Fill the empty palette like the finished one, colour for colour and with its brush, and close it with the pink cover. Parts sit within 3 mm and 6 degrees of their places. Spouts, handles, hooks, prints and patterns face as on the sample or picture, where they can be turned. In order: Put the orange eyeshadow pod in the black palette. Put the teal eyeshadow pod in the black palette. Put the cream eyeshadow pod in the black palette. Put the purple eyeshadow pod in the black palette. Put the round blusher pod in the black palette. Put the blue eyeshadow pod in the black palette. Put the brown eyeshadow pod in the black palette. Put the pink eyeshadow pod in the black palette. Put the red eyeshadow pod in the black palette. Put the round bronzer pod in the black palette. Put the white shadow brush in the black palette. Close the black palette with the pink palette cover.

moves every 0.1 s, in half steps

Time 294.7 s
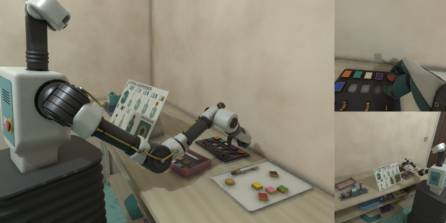C518 R578618508491586550598499520022t515521624i515573625m506544574r490540566l478539558e490601443

R557496405502520500500
R557498407502520500500l500500501
R557500407502520500500
R556498408502518500500
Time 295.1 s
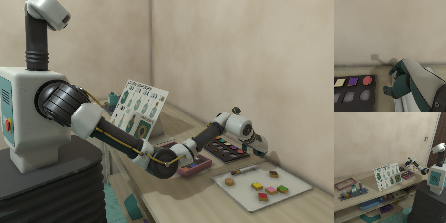C518 R591618489497585552600499506022t515521624i515573625m506544574r490540566l479539559e495599431

R554500410502518500500
R552500414502518500500
R544504427500516500500
R534508442500514500500
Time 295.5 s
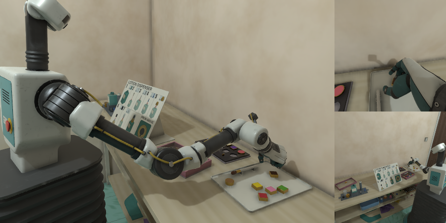C518 R601619473502585553600500496022t515521624i515573625m506544574r490540566l479539559e499594424

R519514464
R509516481500504500500
R501510492
hold
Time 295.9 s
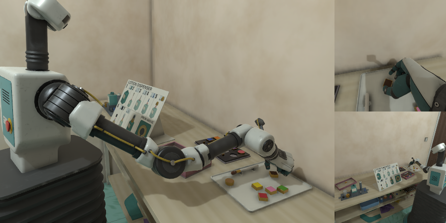C518 R605623466505585553600500491022t515521624i515573625m506544574r490540566l479539559e500593423

hold
hold
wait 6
R494506501
R494518501500502498500
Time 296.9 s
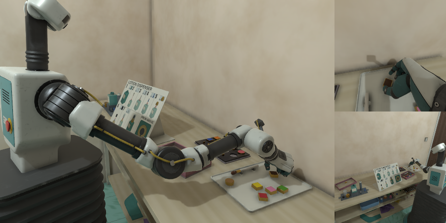C518 R605624467505585553600500490022t515521624i515573625m506544574r490540566l479539559e500593423

R494524501
R496520499
R496508499
R496502499
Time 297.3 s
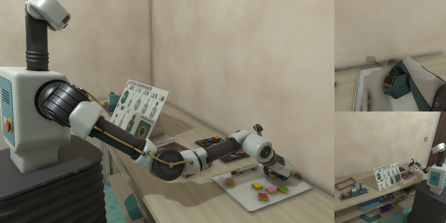C518 R605628467506585553599499490022t515521624i515573625m506544574r490540566l479539559e499595423

hold
Rt500505500i500496500
hold
Rt500505500
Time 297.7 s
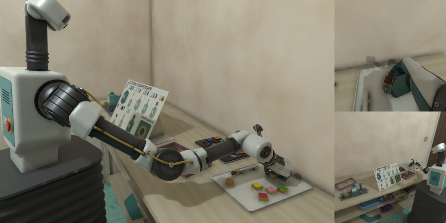C518 R605629467506585553599499490017t515525624i515570625m506544574r490540566l479539559e499595423

Rt500504500i500496500
Rt500504500i500496500
Rt500504500
Rt500502499i500498499
Rt500507498i500493498m500500499r500500498l500500499
Rt501512497i502488497m500500497r500500497l501500497
